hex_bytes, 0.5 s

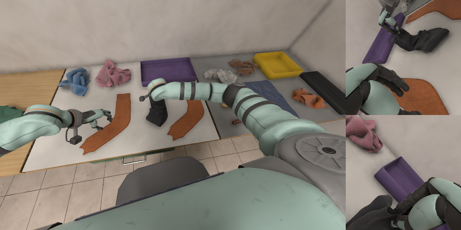R -85 493 437, -4 98 20, -19 -20 96, 0, tips 12 30 105, 18 41 105, 3 44 106. L -288 465 223, 0 100 0, -50 0 -87, 35, tips 13 -15 104, 18 -63 106, 3 -64 105. Base. Head -15 55. Camera 1397, 2 86 51, 100 -2 0

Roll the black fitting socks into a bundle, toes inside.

8206727046CA8017E9FFF8008008008008008008008008008008008008008008008EC800800800800800800800800800800800800800800
